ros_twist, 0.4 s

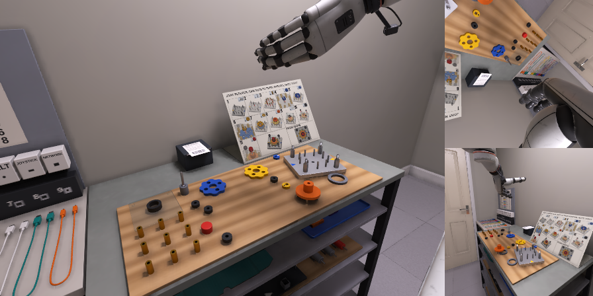R 611 -161 1242, 100 -4 -5, 0 81 -59, 136, tips 21 -15 175, 30 149 177, 6 149 178, -18 150 173, -40 147 146. Base. Camera 187 414 1257, 71 -56 -42, -65 -76 -8

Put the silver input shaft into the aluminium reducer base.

twist: {linear: {x: 0.202, y: 0.088, z: 0.076}, angular: {x: 0.67, y: -0.26, z: -0.38}}
gripper: {position: 0.136}
thumb: {thumb_x: 0.000, thumb_y: 0.000, thumb_z: 0.000}
index: {index_x: 0.000, index_y: 0.000, index_z: 0.000}
middle: {middle_x: 0.000, middle_y: 0.000, middle_z: 0.000}
ring: {ring_x: 0.000, ring_y: 0.000, ring_z: 0.000}
little: {little_x: 0.000, little_y: 0.000, little_z: 0.000}
cmd_vel: {linear: {x: 0.000, y: 0.000}, angular: {z: 0.000}}
